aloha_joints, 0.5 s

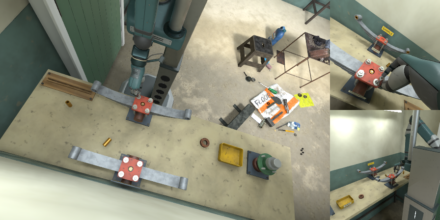R joints -94 39 144 -41 14, 10 384 171, -15 3 -99, 13 99 1, 4, tips 15 33 124, 15 61 125, 6 45 65. Torso joints 824. Base. Camera -61 741 866, -9 -41 -91, -95 -24 21
[-1.642, 0.675, 2.507, -0.711, 0.252, 0.05, 0.015, 0.033, 0.124, 0.015, 0.061, 0.125, 0.006, 0.045, 0.065, 0.824, 0.000, 0.000, 0.000]

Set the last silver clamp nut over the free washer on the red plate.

[-1.659, 0.752, 2.489, -0.793, 0.241, 0.00, 0.016, 0.040, 0.122, 0.016, 0.054, 0.123, 0.006, 0.045, 0.065, 0.824, 0.000, 0.000, 0.000]
